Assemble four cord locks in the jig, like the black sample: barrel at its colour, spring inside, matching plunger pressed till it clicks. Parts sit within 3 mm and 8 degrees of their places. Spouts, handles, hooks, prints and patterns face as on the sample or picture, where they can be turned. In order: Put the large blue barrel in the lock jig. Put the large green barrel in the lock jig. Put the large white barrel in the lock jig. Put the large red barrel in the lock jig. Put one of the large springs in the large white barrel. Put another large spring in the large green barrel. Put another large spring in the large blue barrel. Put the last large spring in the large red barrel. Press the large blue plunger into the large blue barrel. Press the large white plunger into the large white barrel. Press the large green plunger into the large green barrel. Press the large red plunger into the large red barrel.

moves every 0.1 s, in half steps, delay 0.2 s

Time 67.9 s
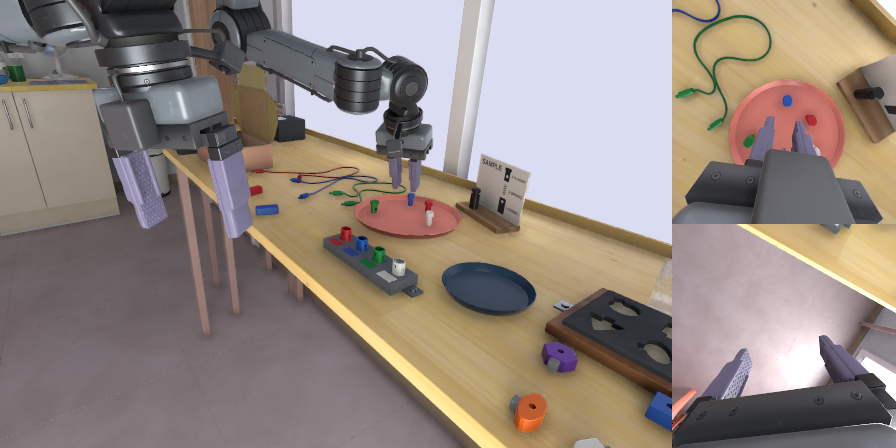C524 R468540335511599505593491463094e379495366 L541563442514594530592500460027e459494458

L511506518500488500500
L503506508
hold
hold
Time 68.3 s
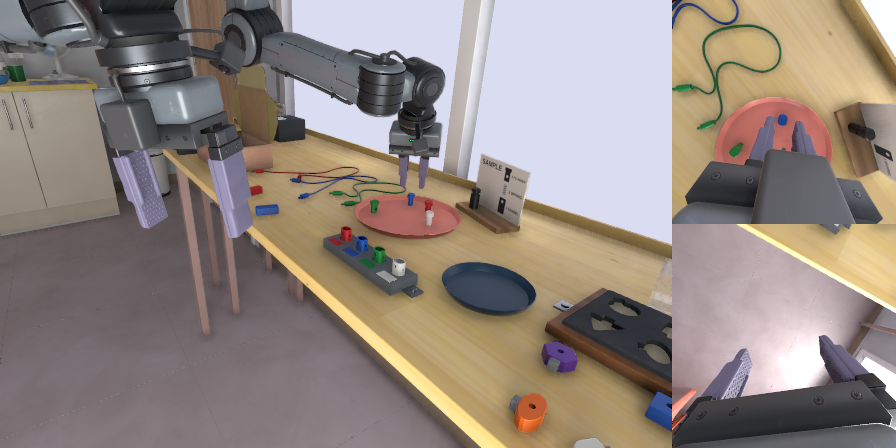C524 R468540335511599505593491463094e379495366 L544564446509595531596500473027e462495455

hold
L501510506500504500500
L502520510
L501528508500504500500
L503528506500502500473
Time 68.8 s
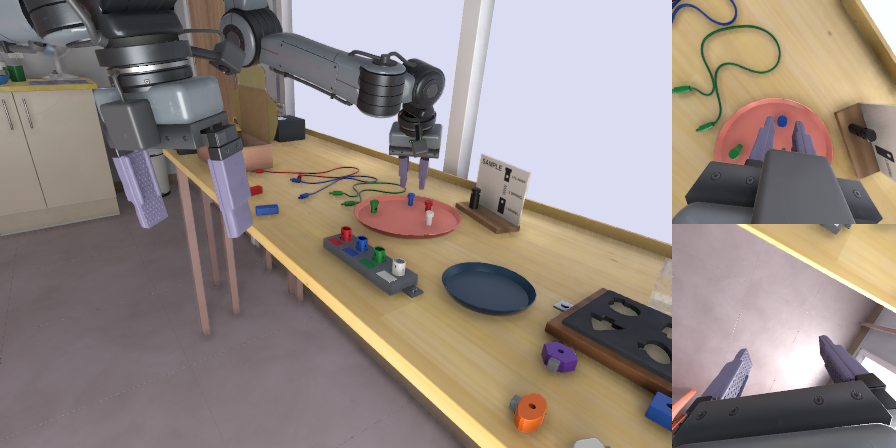C524 R468540335511599505593491463094e379495366 L544566447510594531596500471027e460495452

L501518504
L501508504
L500502502
hold
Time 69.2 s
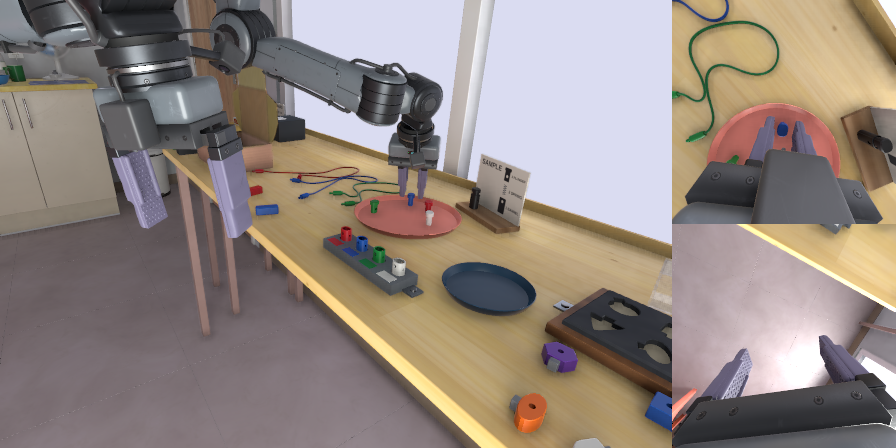C524 R468540335511599505593491463094e379495366 L544571449510594531595500470027e459496448

hold
hold
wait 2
L499486496500502500500
L496472491500508500500
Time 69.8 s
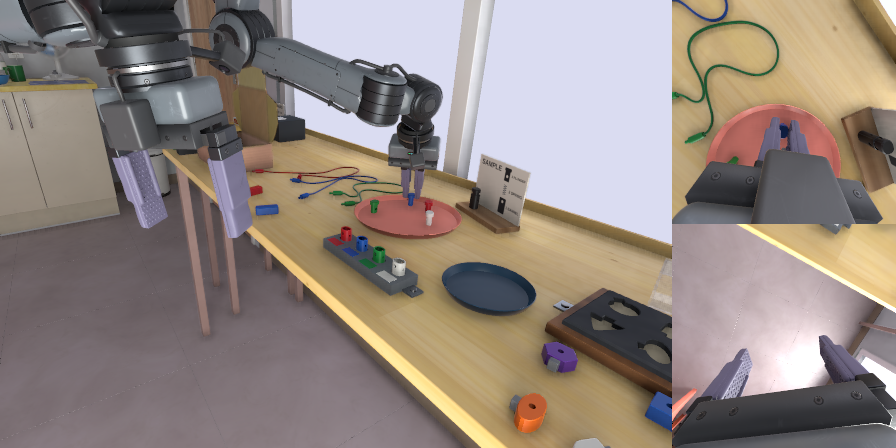C524 R468540335511599505593491463094e379495366 L544571449510594531595500470014e459496448

L487474474500528500500
L478480455500546500500
L474488446500554502500
L478492447500558500500
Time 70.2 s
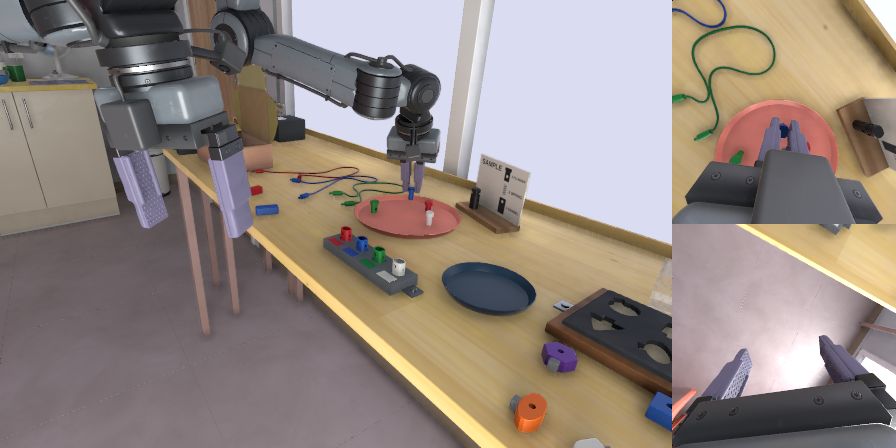C524 R468540335511599505593491463094e379495366 L542566444515594529590500456014e455494454

L481494451500558500500
L477494449500558500500
L476494447498558500500
L477494449498560500500
